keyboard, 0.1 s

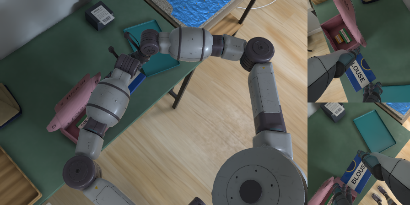R 18 1326 705, -51 67 -54, 32 73 61, 36, tips 72 128 92, 37 178 120, 6 190 125. L 23 1326 721, 35 68 64, 49 -72 50, 36, tips 72 -128 92, 37 -178 119, 7 -191 125. Base. Camera 1509, 11 91 39, 99 -11 0

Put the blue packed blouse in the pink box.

R> a13 r1 s15 x4 L> a13 r1 s15 x4
